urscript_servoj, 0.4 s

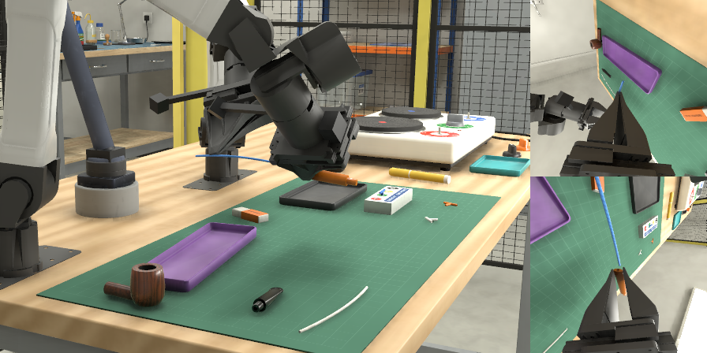R joints 20 6 115 28 53 39, 357 -61 108, 18 71 -68, 6 68 73, 15. L joints 57 -17 140 1 83 66, 211 -42 121, 35 -75 -56, 8 62 -78, 2. Camera 713 -1070 322, -37 91 -21, 92 38 1
servoj([0.3419, 0.1094, 2.0016, 0.4890, 0.9175, 0.6735]) # right
rq_move(204) # right
servoj([0.9957, -0.2886, 2.4474, 0.0094, 1.4536, 1.1509]) # left
rq_move(250) # left

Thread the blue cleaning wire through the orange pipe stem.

servoj([0.3429, 0.1147, 1.9966, 0.4920, 0.8986, 0.7032]) # right
rq_move(211) # right
servoj([0.9957, -0.2884, 2.4474, 0.0095, 1.4536, 1.1351]) # left
rq_move(255) # left
